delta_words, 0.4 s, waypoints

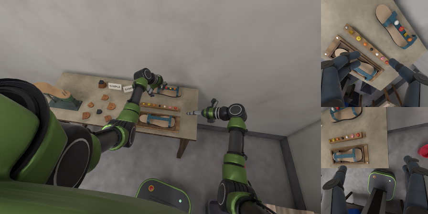R 234 809 418, -21 92 32, 95 26 -15, 126, tips 0 -75 146, 12 74 147, -12 74 147. L -20 839 623, 6 99 12, 88 -10 47, 62, tips 0 41 141, 12 -38 141, -12 -38 141. Camera 1025, 0 86 51, 100 0 0

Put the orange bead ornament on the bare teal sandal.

R right 0 L left 25 down 32 near 4 tipnear 4 ccw 22 tipright 2 close 32t500481489i500516490m500516490
